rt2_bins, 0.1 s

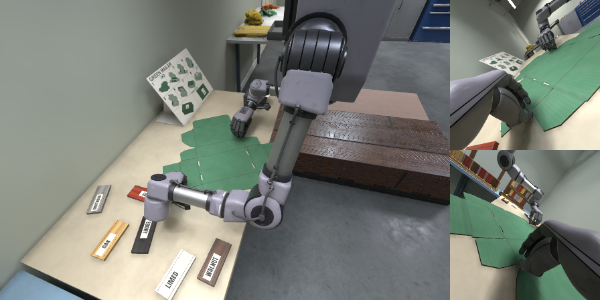R 289 -119 20, 10 40 -91, 24 88 41, 10, tips 16 34 125, 22 59 125, 5 60 126, -12 60 122, -31 61 109. L 428 245 20, 11 -39 -92, -23 88 -40, 10, tips 15 -34 124, 22 -60 125, 5 -59 125, -12 -60 122, -31 -61 109. Base. Camera 48 680 714, 28 -67 -68, -94 -32 -7

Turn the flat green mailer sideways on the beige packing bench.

0 133 130 128 128 128 128 224 128 128 128 128 128 128 128 128 128 128 128 128 128 128 128 117 135 129 128 128 128 224 128 128 128 128 128 128 128 128 128 128 128 128 128 128 128 128 128 128
